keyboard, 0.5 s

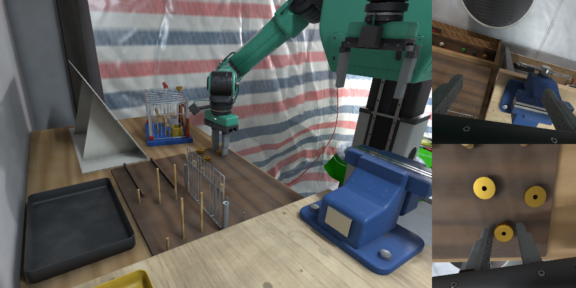R 21 359 812, 0 100 -1, -63 1 78, 34. L 313 104 568, 0 100 0, 59 0 -81, 110. Base. Camera 387, 1 39 92, 100 -2 0

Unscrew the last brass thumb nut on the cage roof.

-
